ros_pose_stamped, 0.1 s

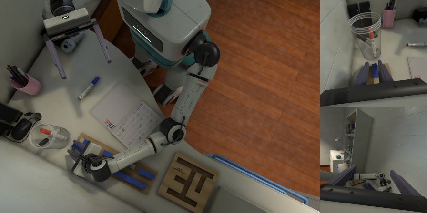R 396 22 433, 39 92 -9, 92 -39 7, 128. L 663 75 64, 20 -68 -71, -96 -28 0, 36. Base. Camera 429 350 1104, -14 -12 -98, -69 72 1
right_pose: {position: {x: 0.3956, y: 0.0224, z: 0.4331}, orientation: {x: -0.602, y: -0.426, z: -0.576, w: 0.352}}
right_gripper: {position: 0.1280}
left_pose: {position: {x: 0.6629, y: 0.0755, z: 0.0643}, orientation: {x: 0.738, y: -0.556, z: 0.307, w: 0.230}}
left_gripper: {position: 0.0355}
base: {forward: 0.0000, left: 0.0000, turn_left: 0.000}

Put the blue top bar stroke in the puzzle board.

left_pose: {position: {x: 0.6626, y: 0.0759, z: 0.0614}, orientation: {x: 0.738, y: -0.556, z: 0.307, w: 0.230}}
base: {forward: -0.0003, left: 0.0000, turn_left: 0.000}
